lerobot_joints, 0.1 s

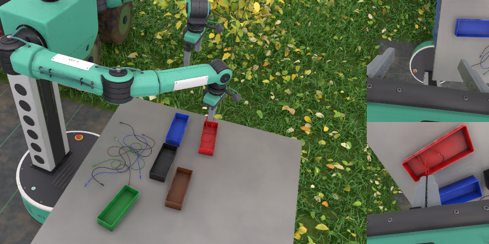R joints 92 2 -97 51 -84 86 -124, 733 25 123, 0 0 -100, -13 -99 0, 1. L joints 104 38 -89 100 102 -97 63, 578 168 261, 0 0 -100, 0 -100 0, 110. Torso joints 633. Camera 979 -1070 1137, -22 69 -69, 92 39 8
{"right_j1.pos": 92.5, "right_j2.pos": 1.7, "right_j3.pos": -97.3, "right_j4.pos": 51.1, "right_j5.pos": -83.9, "right_j6.pos": 85.8, "right_j7.pos": -123.6, "right_grip.pos": 1, "left_j1.pos": 103.8, "left_j2.pos": 38.4, "left_j3.pos": -89.2, "left_j4.pos": 100.2, "left_j5.pos": 102.2, "left_j6.pos": -97.3, "left_j7.pos": 62.6, "left_grip.pos": 100, "t1.pos": 633.5}

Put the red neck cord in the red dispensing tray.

{"right_j1.pos": 90.2, "right_j2.pos": 1.3, "right_j3.pos": -98.1, "right_j4.pos": 49.6, "right_j5.pos": -84.9, "right_j6.pos": 83.8, "right_j7.pos": -124.6, "right_grip.pos": 1, "left_j1.pos": 103.8, "left_j2.pos": 38.4, "left_j3.pos": -89.2, "left_j4.pos": 100.2, "left_j5.pos": 102.2, "left_j6.pos": -97.3, "left_j7.pos": 62.6, "left_grip.pos": 100, "t1.pos": 633.5}
